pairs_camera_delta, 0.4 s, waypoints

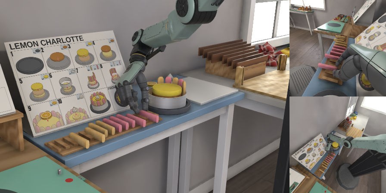R -16 38 1291, 31 95 -4, -76 22 -61, 7, tips 19 38 148, 21 75 150, 8 53 89, -14 48 79. Base. Camera 486, 2 -95 -32

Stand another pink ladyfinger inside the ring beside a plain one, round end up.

position x=+2 y=+6 z=+0 rotation rx=+0.1 ry=+0.0 rz=+0.0 grip=-1 thumb thumb_x=+0 thumb_y=+1 thumb_z=+0 index index_x=+0 index_y=-1 index_z=+0 middle middle_x=+0 middle_y=-1 middle_z=+0 ring ring_x=+0 ring_y=+0 ring_z=+0 | base forward=+0 left=+0 turn_left=+0.0
